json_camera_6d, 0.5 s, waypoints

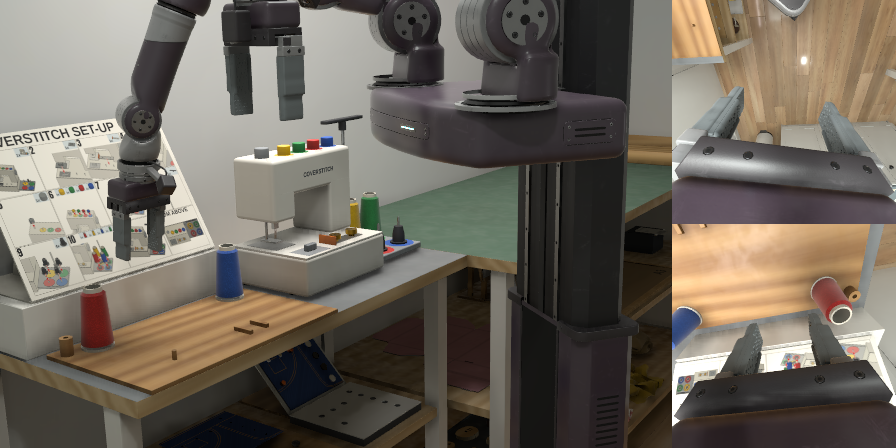R -333 40 1526, -6 95 30, -62 20 -76, 58. L -85 -141 1085, 3 97 22, 63 15 -76, 94. Base. Camera 537, -3 -97 -23
{"right": {"position": [-0.333, 0.040, 1.526], "rotation": [0.786, 0.231, -0.573, -0.615, 0.203, -0.762], "gripper": 0.058}, "left": {"position": [-0.085, -0.141, 1.085], "rotation": [0.777, -0.165, 0.607, 0.629, 0.154, -0.762], "gripper": 0.094}, "base": [0.000, 0.000, 0.000]}

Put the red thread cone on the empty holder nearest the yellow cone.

{"right": {"position": [-0.402, 0.077, 1.481], "rotation": [0.790, 0.246, -0.562, -0.608, 0.199, -0.768], "gripper": 0.058}, "left": {"position": [-0.085, -0.140, 1.085], "rotation": [0.777, -0.166, 0.607, 0.629, 0.155, -0.762], "gripper": 0.094}, "base": [0.000, 0.000, 0.000]}
